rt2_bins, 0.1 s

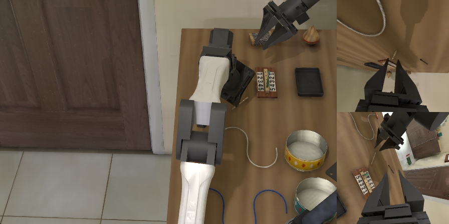R 415 -314 160, 29 76 -58, 58 34 74, 28. L 393 -185 42, 4 -60 -80, 100 4 1, 22. Camera -313 611 1098, 54 -44 -72, -66 -75 -4

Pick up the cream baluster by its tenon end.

0 128 128 128 128 128 128 159 131 125 122 126 129 127 180
